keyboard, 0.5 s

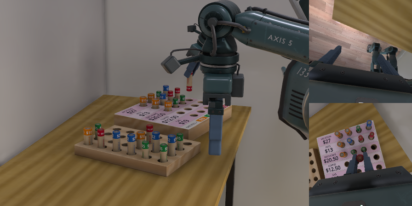R 127 415 1785, -39 87 28, 58 -1 82, 18. L 111 318 873, 0 100 0, 13 0 99, 110. Base. Camera 583, 0 28 96, 100 0 0

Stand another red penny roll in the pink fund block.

R> d5 f30 w63 e3 x18
